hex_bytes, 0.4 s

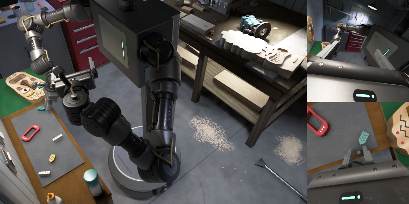R -594 1014 901, -38 90 -22, -50 0 86, 30. L -264 507 629, -30 7 95, 95 -12 30, 110. Base. Camera 1056, 0 74 68, 100 0 0

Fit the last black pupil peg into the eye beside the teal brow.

800801806800800800FFF800800800800800800000800800800
